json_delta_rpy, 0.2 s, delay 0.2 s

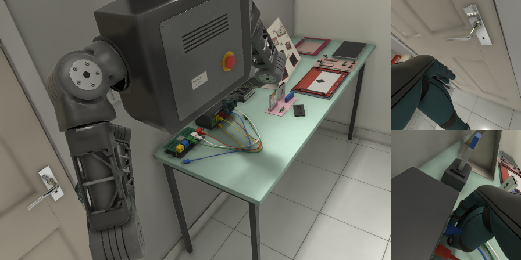R 362 -593 53, 14 -1 -99, 7 -100 2, 15, tips 13 32 124, 23 62 125, 6 63 124, -10 43 56. L 261 215 237, -1 0 -100, -58 -82 1, 96, tips 15 12 123, 21 -106 124, 4 -106 125, -13 -107 122. Base. Camera -534 493 949, 60 -56 -58, -74 -65 -14

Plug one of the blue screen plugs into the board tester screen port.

{"right": {"position": {"x": 0.3, "y": -0.2, "z": 0.0}, "grip": 0.00}}
